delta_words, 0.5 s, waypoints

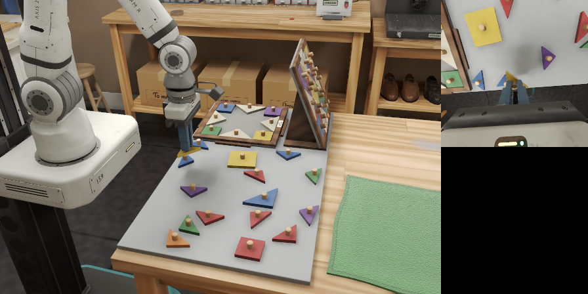R -105 521 877, 0 100 0, -27 0 -96, 11. Base. Camera 1504, -2 52 85, 100 5 0

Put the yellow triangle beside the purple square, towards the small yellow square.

R right 137 up 1 away 146 cw 2 close 11 B500500500
